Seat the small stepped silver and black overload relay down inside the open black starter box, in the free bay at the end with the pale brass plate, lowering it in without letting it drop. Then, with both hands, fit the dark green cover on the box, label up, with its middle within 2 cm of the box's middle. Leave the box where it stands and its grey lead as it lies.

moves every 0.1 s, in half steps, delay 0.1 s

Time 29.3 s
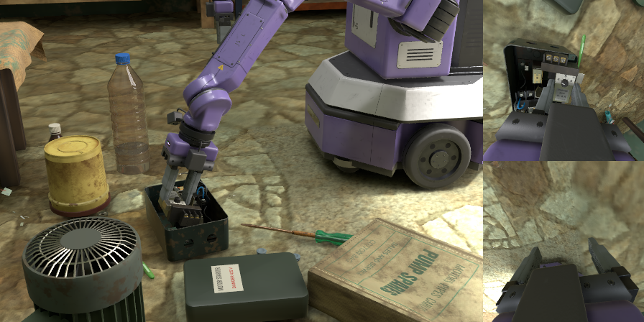C525 R483600657500600500488500599094e529530725 L461641505467594492414466462036e532534545

hold
hold
L500496500
hold
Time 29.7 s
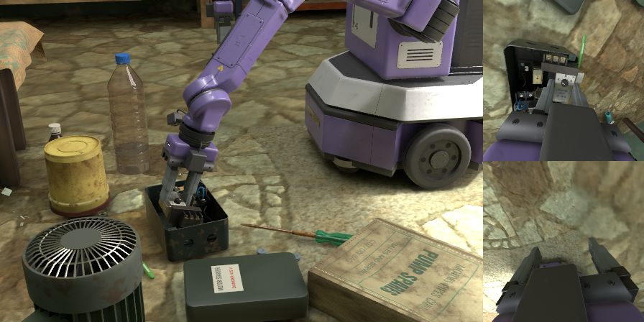C525 R483600656500600500488500599094e529530725 L461641505467594492414466462036e532534544

hold
hold
L499496498500502500500
L501494497501504502500
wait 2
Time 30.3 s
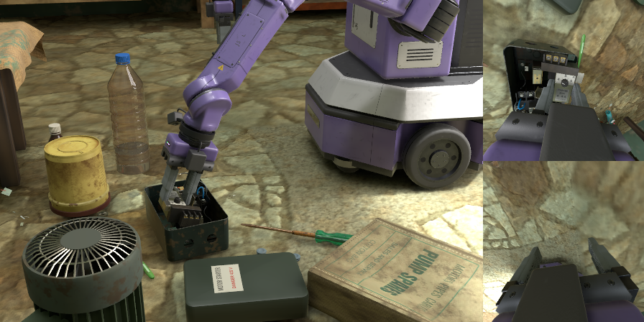C525 R483600657500600500488500599094e529530725 L461641505466594493413466463036e532534544

L501502497497500499500
L500506500495500498500
L500510500
L500512500493500498500
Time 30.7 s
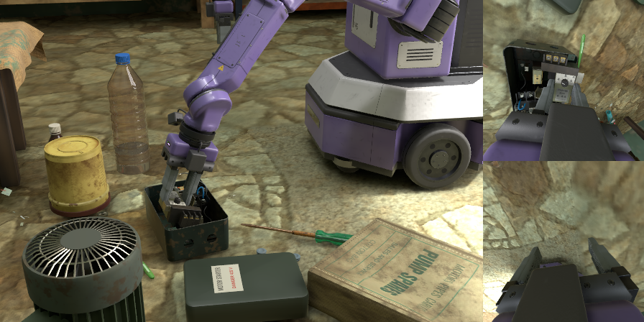C525 R483600657500600500488500599094e530530725 L461641505467594492413466464036e532534545

L499514503493500498500
L501516502493500498500
L501516502
L500498500500500500500
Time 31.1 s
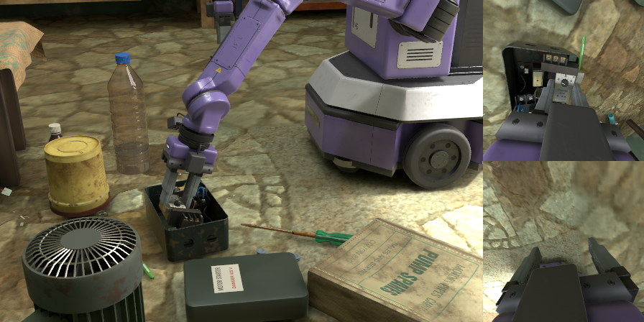C525 R483600656500600500488500599094e529530725 L461644506468594488413466465036e531536547

L500492500500500500500
hold
hold
L500496500
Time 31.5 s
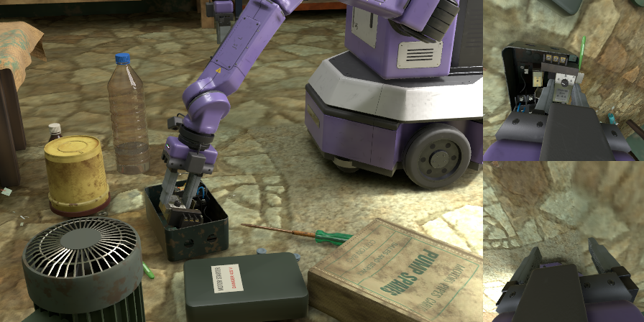C525 R483600656500600500488500599094e529530725 L461643506468594488413466465036e531535547

R500500500
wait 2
L501496497
hold
L501498497
L501502497
